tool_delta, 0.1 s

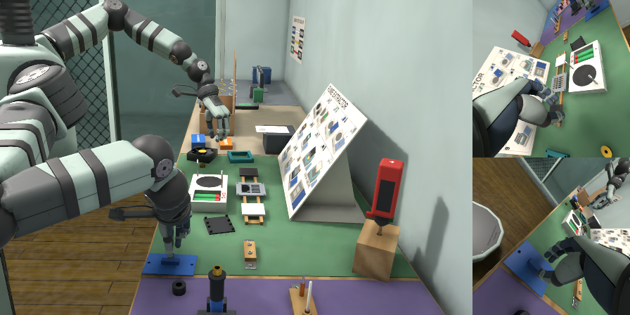R -111 452 665, 0 100 0, 4 0 100, 24, tips 13 21 104, 20 57 105, 5 58 105, -8 34 56. L -48 369 1113, 0 100 0, -68 0 74, 20, tips 12 -23 105, 20 -55 106, 5 -56 105, -9 -34 56. Base. Camera 495, 1 36 93, 100 -3 0

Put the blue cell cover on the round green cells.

R502500500500500500501t500500500m500499500r500499500 L500500500500500500501t500500499i500500499m500500500r500500500 B500500500
